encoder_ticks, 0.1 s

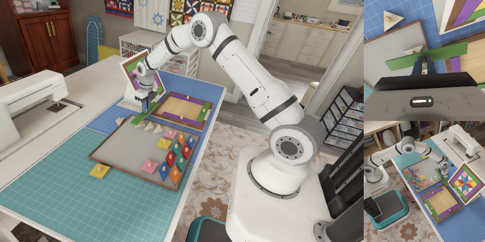R joints 26 56 78 0 46 -11, 644 -281 86, 1 0 -100, -25 -97 0, 12. Torso joints 530. Base. Camera 269 488 662, 18 -78 -59, -94 -31 12
2340,2685,2934,2046,2569,1923,12,530,0,0,2048

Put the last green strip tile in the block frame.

2393,2706,2888,2048,2595,1858,0,530,0,0,2048
